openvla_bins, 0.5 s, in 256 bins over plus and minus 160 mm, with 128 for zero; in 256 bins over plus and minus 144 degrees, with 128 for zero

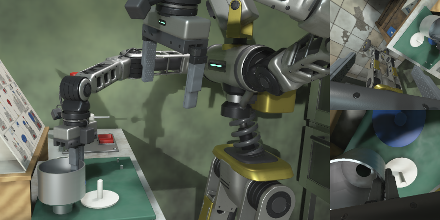R -226 152 835, -4 98 19, 43 -15 89, 4. L 4 -39 546, -11 90 42, -58 -40 71, 110. Base. Camera 416, 4 -98 -19

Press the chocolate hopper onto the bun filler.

129 91 122 128 128 128 0 128 128 128 128 128 128 255 128 128 128
